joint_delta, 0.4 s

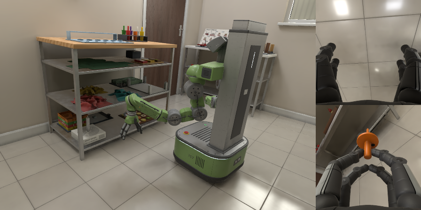R joints 45 -23 85 20 89 40 34, 406 -718 290, 17 -96 -21, -69 4 -73, 10, tips 19 -14 147, 18 12 147, -18 7 144, -18 -6 145. L joints 51 -19 82 55 109 161 148, 332 504 277, 0 0 -100, 0 -100 0, 126, tips 18 74 147, 18 -74 147, -18 -74 147, -18 74 147. Torso joints 40. Base. Camera -679 1239 962, 68 -65 -34, -67 -74 7

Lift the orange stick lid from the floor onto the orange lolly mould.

R475551519517642653411490t500508497i500488495m500497498r500503498 L500499508495497503497500 T498 B500500500
